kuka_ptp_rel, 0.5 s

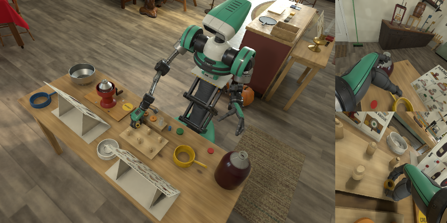R joints 43 20 -40 68 13 -62 44, 634 -183 24, 0 0 -100, 98 -21 0, 30, tips 15 24 124, 23 68 125, 7 69 125, -10 40 62, -21 39 56. L joints 19 13 8 135 -14 -95 85, 498 353 341, 79 -14 -59, -17 -99 0, 96, tips 15 12 123, 21 -106 124, 4 -106 125, -13 -107 122, -28 -104 102. Torso joints 299. Base. Camera 1277 440 1182, -57 -35 -74, -60 79 9

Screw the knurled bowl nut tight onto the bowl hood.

R: PTP_REL {A1 0.38, A2 0.75, A3 0.62, A4 2.56, A5 0.65, A6 -2.47, A7 -0.44}
R: GRIP(14.2)
R: SET_index({index_x 0.6, index_y -1.0, index_z -0.1})
R: SET_middle({middle_x -0.9, middle_y -1.9, middle_z -0.4})
R: SET_ring({ring_x 0.2, ring_y 0.8, ring_z -3.8})
R: SET_little({little_x -0.9, little_y 1.3, little_z -3.6})
L: PTP_REL {A1 -0.09, A2 0.00, A3 0.09, A4 0.17, A5 0.06, A6 -0.04, A7 -0.03}
